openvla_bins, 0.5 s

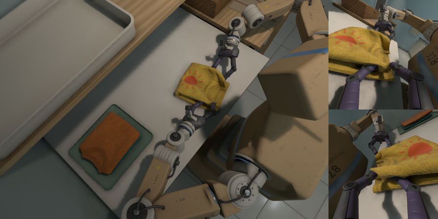R 249 -145 874, -33 95 -1, -69 -23 68, 26, tips 0 -22 146, 0 21 147. L 184 -24 833, 60 -61 52, 74 20 -64, 27, tips 0 22 146, 0 -21 147. Base. Camera 826, -6 -35 -93

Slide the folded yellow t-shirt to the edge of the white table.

131 128 128 126 134 132 69 128 126 128 128 130 127 130 131 128 126 131 126 68 128 129 128 128 127 128 128 128 128
